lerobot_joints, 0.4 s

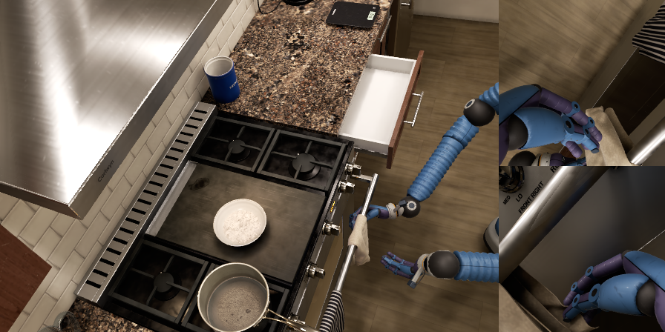R joints 35 19 -47 60 109 41 24, 964 -213 655, 91 42 0, 42 -91 0, 0, tips 14 36 144, 23 49 142, 6 50 142, -10 43 138. L joints 52 11 -37 62 58 -71 147, 970 -4 788, 48 -83 -29, 21 -21 95, 0, tips 15 -40 143, 25 -47 144, 5 -48 144, -10 -46 138. Torso joints 367. Camera 1418 565 2310, -9 -61 -79, -92 36 -17
{"right_j1.pos": 34.5, "right_j2.pos": 19.2, "right_j3.pos": -46.7, "right_j4.pos": 59.8, "right_j5.pos": 108.6, "right_j6.pos": 40.7, "right_j7.pos": 23.6, "right_grip.pos": 0, "right_thumb_x.pos": 14.4, "right_thumb_y.pos": 36.2, "right_thumb_z.pos": 143.6, "right_index_x.pos": 23.3, "right_index_y.pos": 48.8, "right_index_z.pos": 142.3, "right_middle_x.pos": 6.5, "right_middle_y.pos": 49.8, "right_middle_z.pos": 141.8, "right_ring_x.pos": -10.2, "right_ring_y.pos": 43.2, "right_ring_z.pos": 137.8, "left_j1.pos": 52.1, "left_j2.pos": 11.5, "left_j3.pos": -36.9, "left_j4.pos": 61.5, "left_j5.pos": 58.0, "left_j6.pos": -71.3, "left_j7.pos": 146.6, "left_grip.pos": 0, "left_thumb_x.pos": 14.7, "left_thumb_y.pos": -40.1, "left_thumb_z.pos": 142.7, "left_index_x.pos": 25.0, "left_index_y.pos": -46.8, "left_index_z.pos": 143.7, "left_middle_x.pos": 5.5, "left_middle_y.pos": -48.1, "left_middle_z.pos": 143.6, "left_ring_x.pos": -10.3, "left_ring_y.pos": -45.8, "left_ring_z.pos": 137.6, "t1.pos": 367.0}

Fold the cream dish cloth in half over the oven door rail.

{"right_j1.pos": 34.2, "right_j2.pos": 19.3, "right_j3.pos": -46.7, "right_j4.pos": 59.6, "right_j5.pos": 108.1, "right_j6.pos": 40.7, "right_j7.pos": 24.2, "right_grip.pos": 0, "right_thumb_x.pos": 15.7, "right_thumb_y.pos": 49.5, "right_thumb_z.pos": 142.3, "right_index_x.pos": 21.4, "right_index_y.pos": 40.7, "right_index_z.pos": 138.9, "right_middle_x.pos": 6.2, "right_middle_y.pos": 45.2, "right_middle_z.pos": 139.9, "right_ring_x.pos": -10.2, "right_ring_y.pos": 43.2, "right_ring_z.pos": 137.8, "left_j1.pos": 52.1, "left_j2.pos": 11.4, "left_j3.pos": -36.9, "left_j4.pos": 61.5, "left_j5.pos": 58.0, "left_j6.pos": -71.3, "left_j7.pos": 146.6, "left_grip.pos": 0, "left_thumb_x.pos": 14.4, "left_thumb_y.pos": -35.5, "left_thumb_z.pos": 141.6, "left_index_x.pos": 24.7, "left_index_y.pos": -45.9, "left_index_z.pos": 143.4, "left_middle_x.pos": 5.5, "left_middle_y.pos": -46.1, "left_middle_z.pos": 142.7, "left_ring_x.pos": -10.3, "left_ring_y.pos": -45.9, "left_ring_z.pos": 137.6, "t1.pos": 367.0}
